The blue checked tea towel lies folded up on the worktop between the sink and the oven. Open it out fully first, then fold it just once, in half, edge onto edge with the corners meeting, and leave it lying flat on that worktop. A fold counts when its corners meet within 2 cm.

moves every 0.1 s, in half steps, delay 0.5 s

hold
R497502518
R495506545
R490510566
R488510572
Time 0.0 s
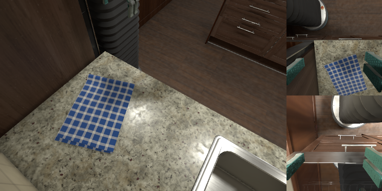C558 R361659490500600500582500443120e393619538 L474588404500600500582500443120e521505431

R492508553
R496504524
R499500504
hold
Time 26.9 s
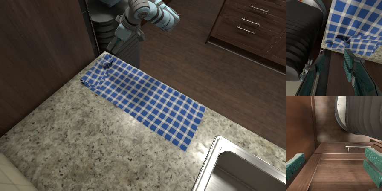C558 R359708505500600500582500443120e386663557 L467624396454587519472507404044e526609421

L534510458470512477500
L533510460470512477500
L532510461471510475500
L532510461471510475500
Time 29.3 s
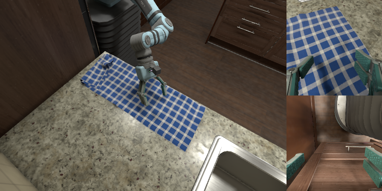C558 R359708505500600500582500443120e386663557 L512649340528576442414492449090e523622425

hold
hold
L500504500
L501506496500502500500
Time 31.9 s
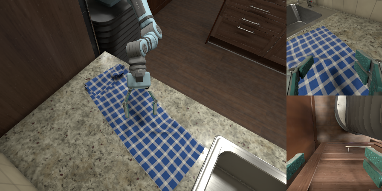C558 R359708505500600500582500443120e387663557 L494635321509556418400505492090e512627420

hold
L500502500
L499502502504502501520
L487512498513504502500
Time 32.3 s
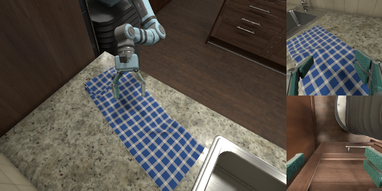C558 R359708505500600500582500443120e387663557 L484630338509555417401515499090e514629423

L473526496523506506500
L465536495526510508500
L463542494526512511500
L470548494524512514500
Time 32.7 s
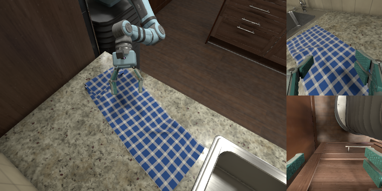C558 R359708505500600500582500443120e387663557 L483631338509557418401515500090e513629422

L480552498520512517500
L493554500515510518500
L500554500513508516500
L503540500508504513500
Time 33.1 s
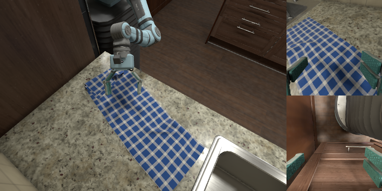C558 R359708505500600500582500443120e387663557 L478636337502569428401510507110e505630419

L503526500
L502516501
L500510503
hold
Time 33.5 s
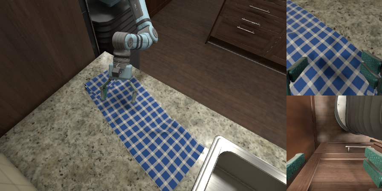C558 R359708505500600500582500443120e386663557 L474648336488578439401497516110e506630419

L500504500
hold
hold
L501506498
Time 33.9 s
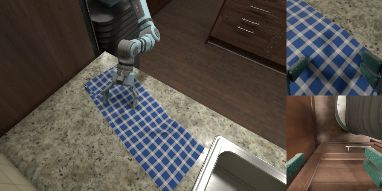C558 R359708505500600500582500443120e386663557 L474653336484579441402493517110e507631420

L500506493500498500500
L493506475500492500500
L485506455500486500500
L479506446497482500500
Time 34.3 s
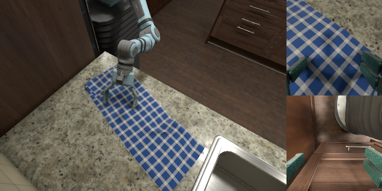C558 R359708505500600500582500443120e386663557 L474653336484579441402493517110e507631420

L474506443492482501500
L476506444489482502500
L477506445489482502500
L477506445490482500500
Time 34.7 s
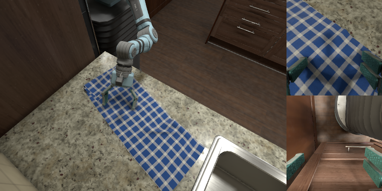C558 R359708505500600500582500443120e387663557 L473653332487579440401493512111e501631418

L477506445487480501500
L477506445483480500500
L477498450483482500500
L483466469490490498500
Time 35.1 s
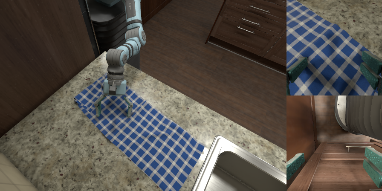C558 R359708505500600500582500443120e387663557 L468653319496575434400493498111e487628413

L490432490497496498490
L485418519500498500460
L473428542500500500460
L463444557500500500460
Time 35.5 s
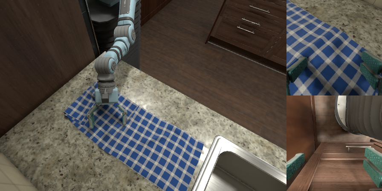C558 R359708505500600500582500443120e387663557 L463653310504569428401492487110e474621409

L454458566501500498471
L450462568
L455466561
L471478541502498501500
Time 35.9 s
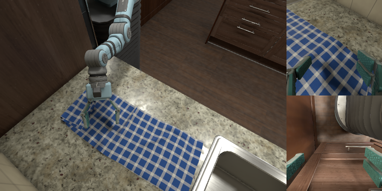C558 R359708505500600500582500443120e387663557 L459638313506568427401493485079e472620409

hold
hold
hold
hold
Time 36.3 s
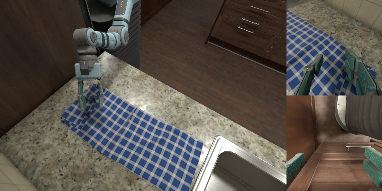C558 R359708505500600500582500443120e387663557 L450630326506568427401493485050e468626412

hold
L480510501507512500489
L464522499516526499500
L458526497516532499500
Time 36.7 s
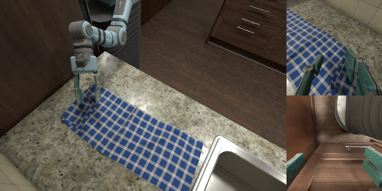C558 R359708505500600500582500443120e386663557 L449629328506568427401493485050e466626413

L461528497514532500500
L467536499514528505500
L474546499511524508500
L487554501510516510500
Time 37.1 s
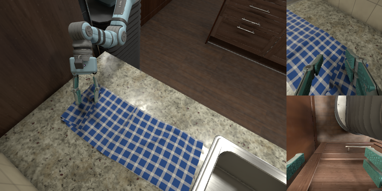C558 R359708505500600500582500443120e387663557 L445631328501572431400494493041e466624412

L497556500511510512500
L503536500
L503512500501502506500
hold
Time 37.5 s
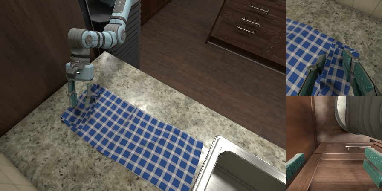C558 R359708505500600500582500443120e387663557 L437639328486579440401492512039e466622411

hold
L497506500
L496512499
L496514499
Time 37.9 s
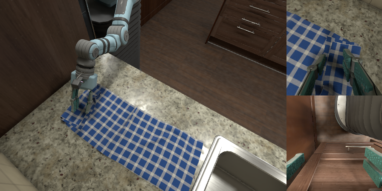C558 R359708505500600500582500443120e386663557 L437647327478580444402485516039e469624411

L497514500500500503500
L499510502
L499506502
L499506502
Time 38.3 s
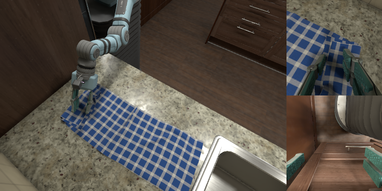C558 R359708505500600500582500443120e386663557 L437648327478580444403485517039e469625412

hold
hold
L500506500502500501493
L498506499
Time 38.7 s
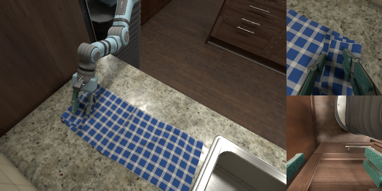C558 R359708505500600500582500443120e386663557 L436650328477580444403484516039e470626412

L498508499502500504490
L498506499503500507493
L500506500503500509490
L501508498502500511500
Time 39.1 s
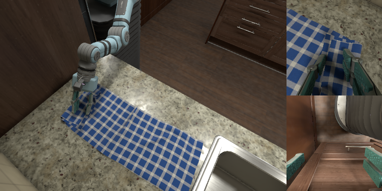C558 R359708505500600500582500443120e386663557 L436650328477580444403483516035e470626412

L501508498504500512492
L501508498504500515500
L502508497504500515493
L502508497503500517494
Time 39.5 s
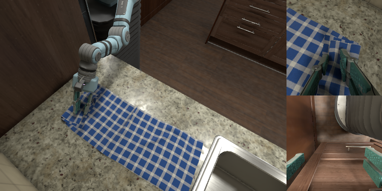C558 R359708505500600500582500443120e387663557 L436650328473579445404479516020e471626412

L501508498504500512500
L501508498503500507495
L498508499
hold
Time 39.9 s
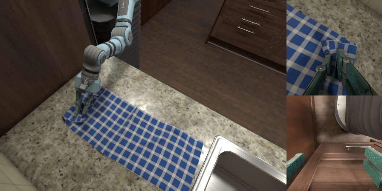C558 R359708505500600500582500443120e386663557 L436650328465577446407468516006e475627412

hold
hold
hold
hold
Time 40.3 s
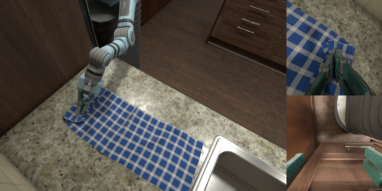C558 R359708505500600500582500443120e386663557 L436651327460575447409462515003e477627412

L494488505498500496500
L488474514496498495500
L480468518
L475470519
L482478512
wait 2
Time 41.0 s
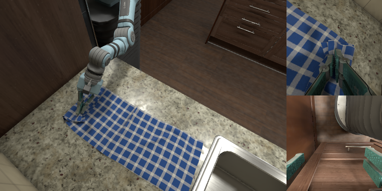C558 R359708505500600500582500443120e386663557 L435649328461575446408463515002e476628412

L501500498498500499500
hold
hold
L472484512500502500500
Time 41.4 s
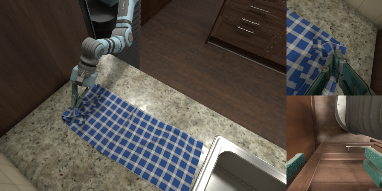C558 R359708505500600500582500443120e387663557 L431644331462575445408464515002e473628412

L446474521500504503500
L437484524502504504500
L440502524505506506500
L448522522506508509500
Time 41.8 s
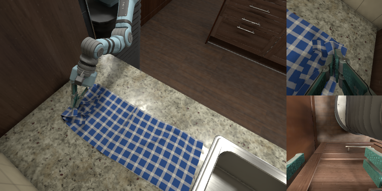C558 R359708505500600500582500443120e386663557 L431644331463575445408465515002e473628413

L456534518508508513500
L463538515509508516500
L465536515509510516530
L478522511506506512500
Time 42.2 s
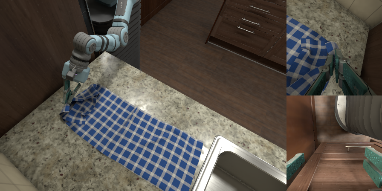C558 R359708505500600500582500443120e387663557 L421641335460575447409463517002e465627414

L491504506
L496496502
L499488502
L502454501500502500500
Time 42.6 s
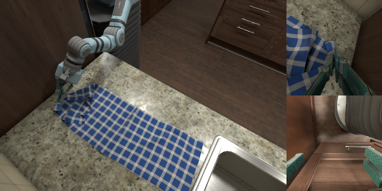C558 R359708505500600500582500443120e387663557 L411648339450573454413454520002e464630415

L509420501
L538418505
L568434508
L588450510
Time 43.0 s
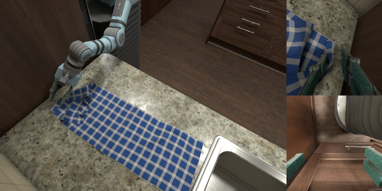C558 R359708505500600500582500443120e386663557 L409649340447572456415450520032e464630416

L589466509
L560480505
L522494503
hold
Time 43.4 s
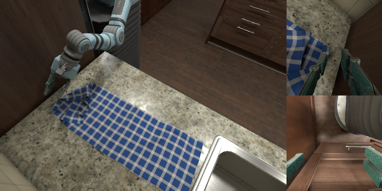C558 R359708505500600500582500443120e386663557 L414634341447572456416450521032e468625412

hold
L511514508502500487506
L526528516502500472500
L530536521503500468500
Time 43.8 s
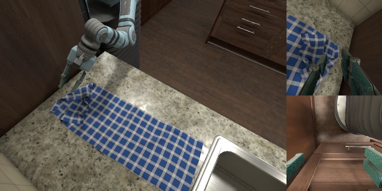C558 R359708505500600500582500443120e386663557 L429628343446572456416450521032e479624410

L525540520506502467500
L520546514508500467500
L510548510510498468500
L504550505512496469500
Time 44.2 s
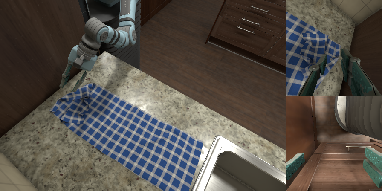C558 R359708505500600500582500443120e386663557 L430630344451576457413456520038e478625411

L499548502513496470500
L497532500508498479500
hold
L502500501
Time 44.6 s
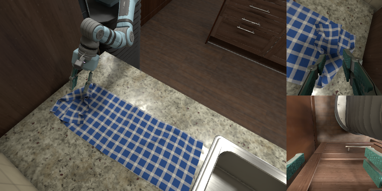C558 R359708505500600500582500443120e387663557 L435639347470587460405476519038e472627412

hold
hold
hold
L495504497502500501500
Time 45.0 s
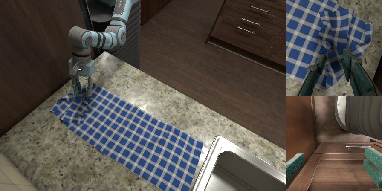C558 R359708505500600500582500443120e387663557 L435647347486593466402491517038e465626413

L493506493
hold
L498502499499500502500
hold
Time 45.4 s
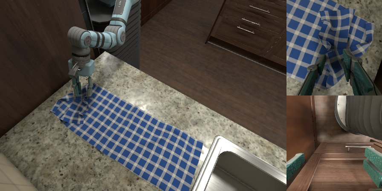C558 R359708505500600500582500443120e387663557 L435647347486593466402491517038e465626413

hold
L502508501
L502514501499500502500
L502514501
